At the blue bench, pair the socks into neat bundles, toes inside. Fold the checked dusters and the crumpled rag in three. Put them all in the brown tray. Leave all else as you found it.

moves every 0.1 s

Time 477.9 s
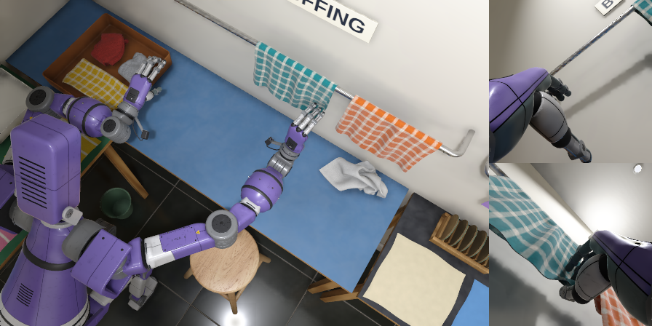C569 R554761391566466567476406476018t515530625i521570626m504555626r488557622e485791307 L434771426544544578478590462093t515507624i521400625m504400625r488399621e340787409

R501504501t500506500i500493500m500494500r500494500
R501503501t500506500i500493500m500494500r500494500
R500502501t500506499i500493499m500495499r500494499
Rt500506499i500493499r500495499
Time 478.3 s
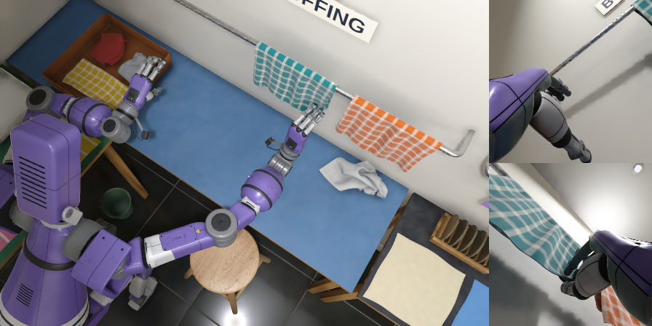C569 R554762392566466567476406476005t515536625i521562626m504548626r488550622e485792308 L434771426544544578478590462093t515507624i521400625m504400625r488399621e340787409

Rt500505500i500493500
hold
Rt500505500i500495500
Rt500507499i500493499
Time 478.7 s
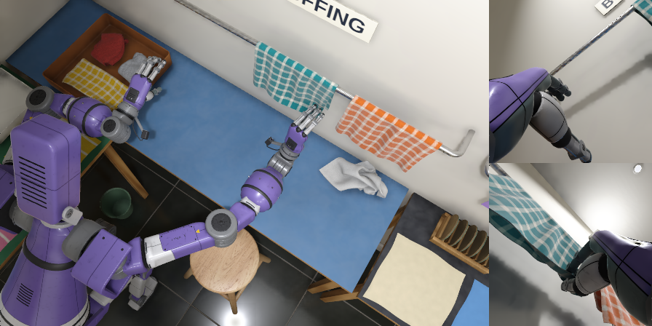C569 R554762392566466567476406476000t515539625i521555626m504549626r488547621e485792308 L434771426544544578478590462093t515507624i521400625m504400625r488399621e340787409

Rt500508499
Ri500494499
Rt499503499i500494499m500497499
Rt500512496i499493498m500496498
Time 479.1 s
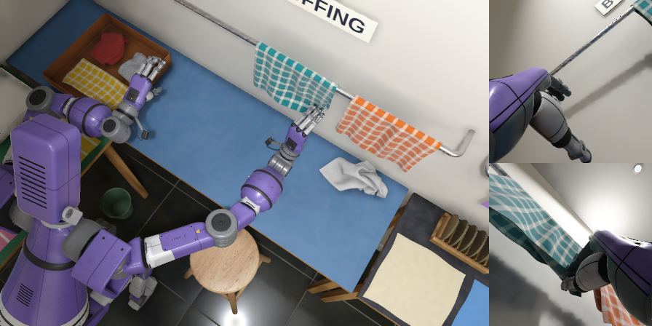C569 R554762392566466567476406476000t516539626i521552626m504549626r488547621e485792308 L434771426544544578478590462093t515507624i521400625m504400625r488399621e340787409

Rt502527489i498486494m501491496
Rt504540480i498479489m502488493
Rt505542477i498478488m502487492
Rt505542478m502487493
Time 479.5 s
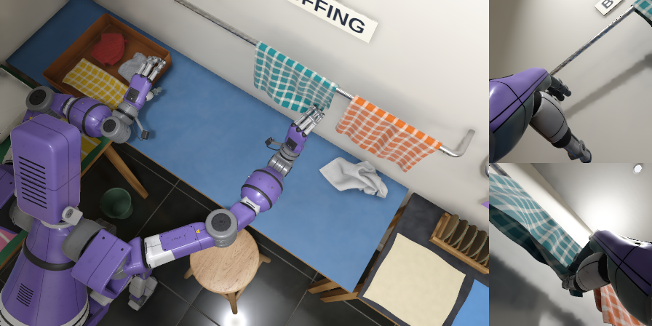C569 R554762392566466567476406476000t516543625i521552626m503546625r488547621e485792308 L434771426544544578478590462093t515507624i521400625m504400625r488399621e340787409

Rm503489494
Rm502489494
hold
hold
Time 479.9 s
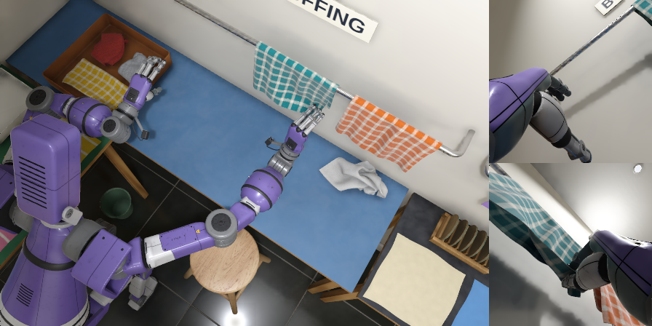C569 R554762392566466567476406476000t516544625i522552626m504547625r488547621e485792308 L434771426544544578478590462093t515507624i521400625m504400625r488399621e340787409

hold
hold
hold
hold
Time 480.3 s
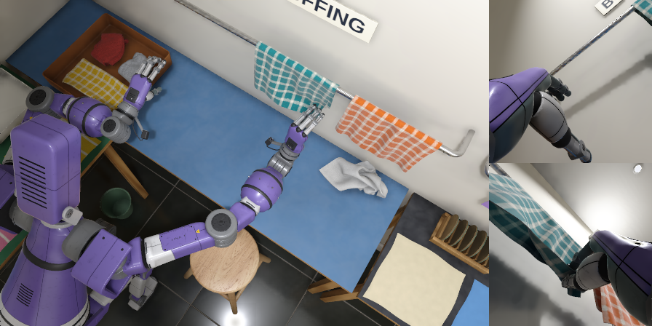C569 R554762392566466567476406476000t516544625i522552626m504547625r488547621e485792308 L434771426544544578478590462093t515507624i521400625m504400625r488399621e340787409

hold
hold
hold
hold
hold
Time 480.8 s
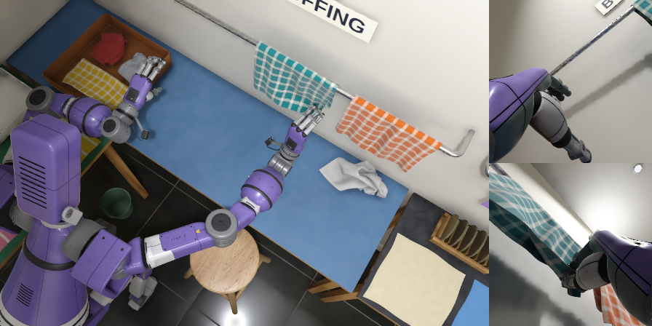C569 R554762392566466567476406476000t516544625i522552626m504547625r488547621e485792308 L434771426544544578478590462093t515507624i521400625m504400625r488399621e340787409

hold
hold
hold
hold
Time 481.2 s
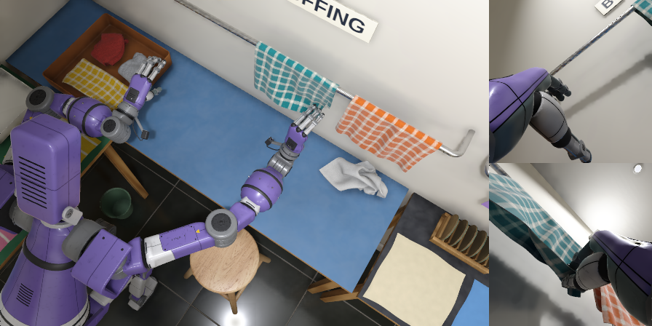C569 R554762392566466567476406476000t516544625i522552626m504547625r488547621e485792308 L434771426544544578478590462093t515507624i521400625m504400625r488399621e340787409

hold
hold
R499499497495501505500e507490480
R497498495490501510500
R496497492487500513500
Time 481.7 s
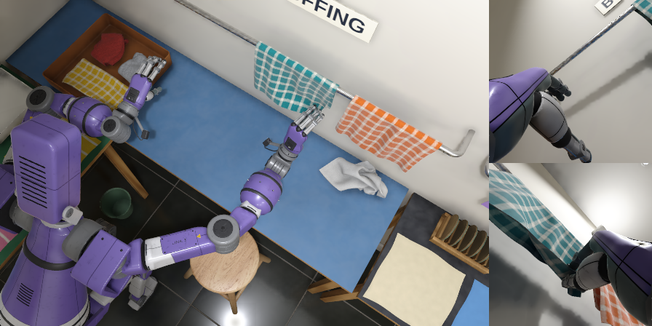C569 R554762391568472568480404480000t516544625i522552626m504547625r488547621e487789301 L435771426544544578478590462093t515507624i521400625m504400625r488399621e340787409

R495497493486499513500
R495496494487499513500i496476488
R495497494487499512500
R495497494487500512500
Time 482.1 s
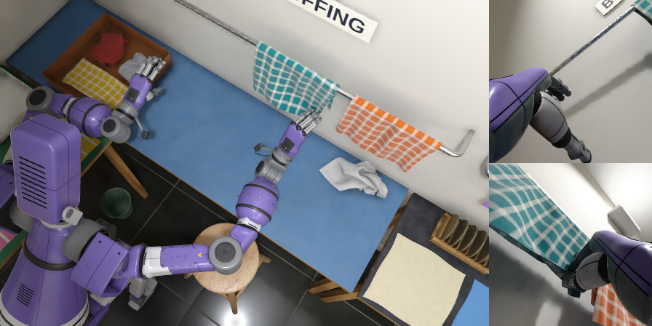C569 R552762389570498571499400498000t516544625i522552626m504547626r488547621e489784286 L434771426544544578478590462093t515507624i521400625m504400625r488399621e340787409

R495497494487500512500
R496499497492499508500
hold
R500501500499500500500
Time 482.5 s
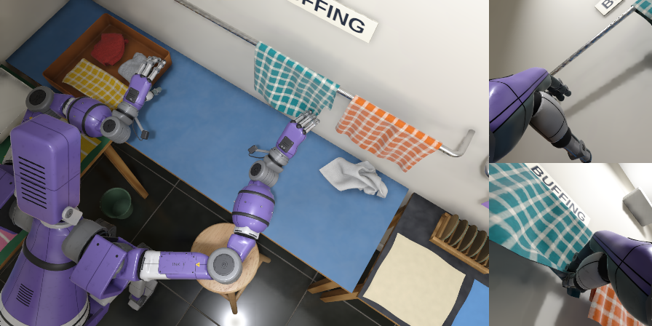C569 R550762387569517570512401512000t516544625i522552626m504547626r488547621e489782280 L434771426544544578479590462093t515507624i521400625m504400625r488399621e340787409

R501500500
hold
hold
R499500502 B500500499
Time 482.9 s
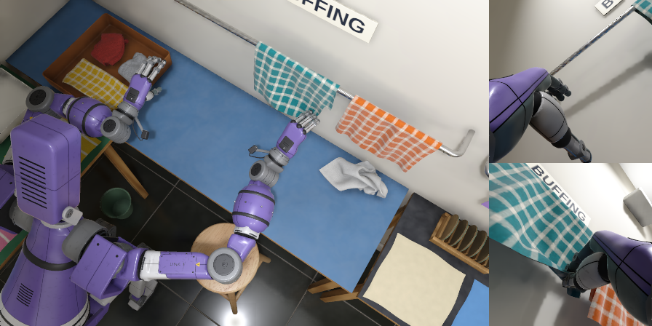C569 R551762387569517570512402513000t516544625i522552626m504547626r488547621e489782280 L434771426544544578478590462093t515507624i521400625m504400625r488399621e340787409

R496500507500499500500 B500500496
R493500513500498500500 B500500491
R490500519500497500500e500495513 B500500486
R488500523500496500500 B500500482
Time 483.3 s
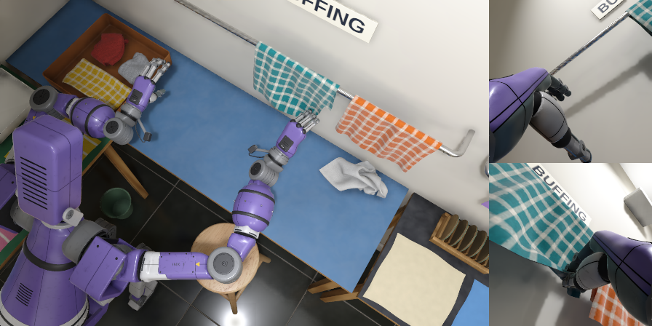C569 R550762387569517570512402513000t516544625i522552626m504547626r488547621e489781280 L438771424546544577478590462093t515507624i521400625m504400625r488399621e343787410

R486499525500496500500 B500500480
R486501526500496500500 B500500480
R486500526500496500500 B500500480
R487500524500496500500 B500500482
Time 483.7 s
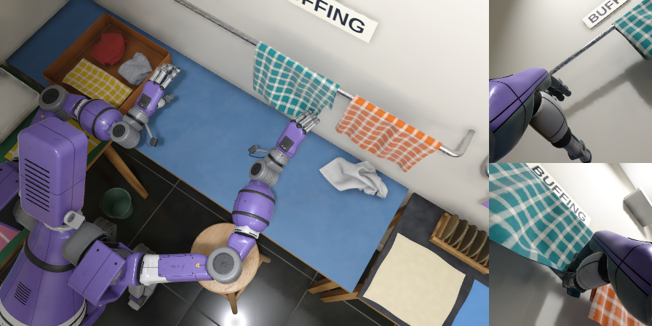C569 R551762387569517570512402513000t516544625i522552626m504547626r488547621e488781280 L446771418551544574475590464093t515507624i521400625m504400625r488399621e350787410

R490500519500497500500 B500500485
R492500514 B500500489
R495500508500499500500 B500500493
R498500504
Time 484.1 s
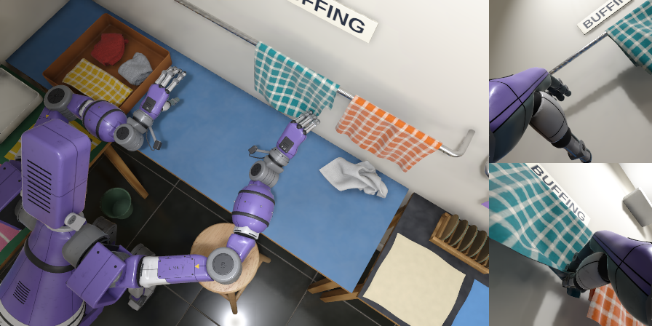C569 R551762386569517570512402513000t516544625i522552626m504547626r488547621e488781280 L450771416553544573474590464093t515507624i521400625m504400625r488399621e354787410

R499500503 B500500499
R498500504500499500500 B500500498
R497500506 B500500495
R496500508500499500500e499495505 B500500494
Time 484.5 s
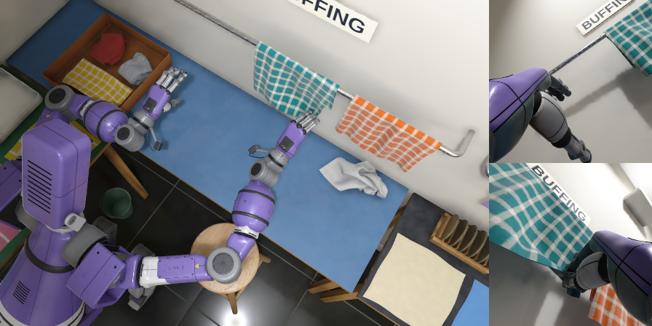C569 R551762387569517570512402512000t516544625i522552626m504547626r488547621e488781280 L451771415553544572474590465093t515507624i521400625m504400625r488399621e355787410

R494500510500499500500 B500500492
R493499513500498500500 B500500491
R492500515500497500500 B500500489
R492500516 B500500488
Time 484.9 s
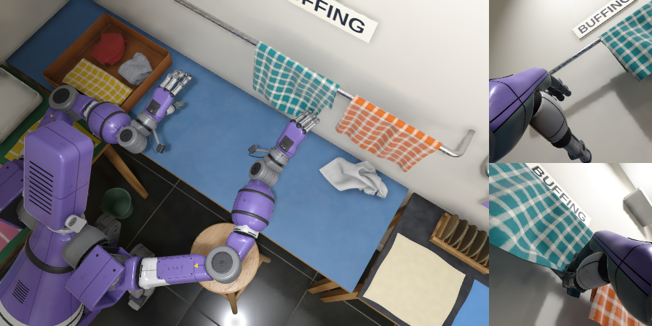C569 R550762387569517570512401512000t516544625i522552626m504547626r488547621e488780280 L455771412555544571473590465093t515507624i521400625m504400625r488399621e358787410

R491500517500498500500 B500500487
R490500519500497500500 B500500486
R489501520500496500500 B500500485
R489500521500497500500 B500500484
